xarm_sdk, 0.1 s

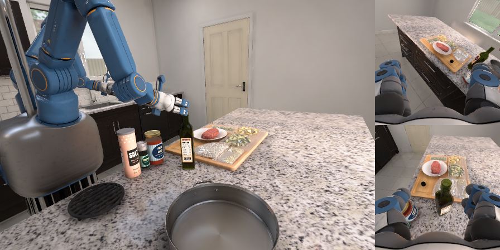R 281 -511 286, 89 12 -44, 10 -99 -6, 92, tips 0 -58 117, 15 57 118, -15 57 118. L 417 19 320, 60 -73 -32, -65 -68 33, 115, tips 0 72 116, 15 -71 117, -15 -71 117. Camera -247 -989 420, 76 59 -29, 59 -80 -7
right.set_servo_cartesian([280.6, -511.2, 285.9, -172.7, -63.9, -0.6])
right.set_gripper_position(684)
right.move_thumb(0.0, -58.0, 116.6)
right.move_index(15.3, 56.9, 118.1)
right.move_middle(-15.3, 56.9, 118.1)
left.set_servo_cartesian([417.0, 18.7, 319.9, 134.1, -62.4, -1.1])
left.set_gripper_position(850)
left.move_thumb(0.0, 72.0, 115.6)
left.move_index(15.2, -70.7, 117.3)
left.move_middle(-15.2, -70.7, 117.3)

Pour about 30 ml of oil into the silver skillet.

right.set_servo_cartesian([271.7, -537.9, 240.5, -169.1, -67.7, 3.6])
right.set_gripper_position(559)
right.move_thumb(0.0, -46.0, 116.6)
right.move_index(15.3, 46.9, 118.1)
right.move_middle(-15.3, 46.9, 118.1)
left.set_servo_cartesian([416.9, 19.1, 320.0, 134.0, -62.4, -1.0])
